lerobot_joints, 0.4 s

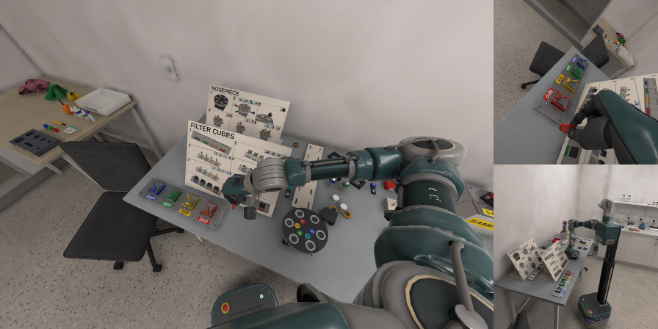R joints 73 57 -98 131 50 -47 31, 395 -47 142, 0 0 -100, 59 81 0, 0, tips 15 43 124, 17 57 126, 7 45 63, -11 43 56, -22 42 51. Torso joints 823. Base. Head -14 51. Camera 127 -23 678, 61 -15 -78, -24 -97 0
{"j1.pos": 73.2, "j2.pos": 56.6, "j3.pos": -97.9, "j4.pos": 130.9, "j5.pos": 49.7, "j6.pos": -47.0, "j7.pos": 31.5, "grip.pos": 0, "thumb_x.pos": 14.8, "thumb_y.pos": 42.9, "thumb_z.pos": 124.5, "index_x.pos": 16.9, "index_y.pos": 57.1, "index_z.pos": 126.0, "middle_x.pos": 6.7, "middle_y.pos": 45.2, "middle_z.pos": 63.1, "ring_x.pos": -10.6, "ring_y.pos": 43.0, "ring_z.pos": 56.1, "little_x.pos": -22.1, "little_y.pos": 42.0, "little_z.pos": 50.5, "t1.pos": 822.7, "forward.pos": 0.0, "left.pos": 0.0, "turn_left.pos": 0.0, "pan.pos": -14.0, "tilt.pos": 51.0}

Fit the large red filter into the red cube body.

{"j1.pos": 70.9, "j2.pos": 40.1, "j3.pos": -97.1, "j4.pos": 117.7, "j5.pos": 46.2, "j6.pos": -48.2, "j7.pos": 36.1, "grip.pos": 1, "thumb_x.pos": 15.1, "thumb_y.pos": 51.6, "thumb_z.pos": 121.4, "index_x.pos": 17.9, "index_y.pos": 48.3, "index_z.pos": 123.0, "middle_x.pos": 6.7, "middle_y.pos": 45.2, "middle_z.pos": 63.0, "ring_x.pos": -10.8, "ring_y.pos": 43.2, "ring_z.pos": 56.1, "little_x.pos": -21.5, "little_y.pos": 41.1, "little_z.pos": 51.1, "t1.pos": 822.9, "forward.pos": -0.1, "left.pos": 0.0, "turn_left.pos": 0.0, "pan.pos": -14.0, "tilt.pos": 51.0}
